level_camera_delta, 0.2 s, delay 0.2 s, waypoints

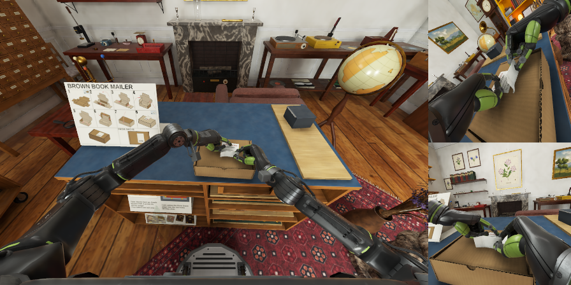R 90 454 355, -69 58 43, 19 -43 88, 0, tips 16 42 125, 16 54 125, 7 45 66, -10 42 59, -21 41 53. L 12 485 405, 25 96 14, -82 29 -49, 0, tips 33 -78 95, 28 -111 121, 5 -40 64, -10 -38 59, -22 -37 55. Base. Head 0 47. Camera 1391, 0 73 68, 100 0 0

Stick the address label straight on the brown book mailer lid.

R500494502500500500500t501507498i501493497m500500501r500500501l500500500 L498506501499499502500t500500499i497505502m500500500r500500500l500500499 B500500500
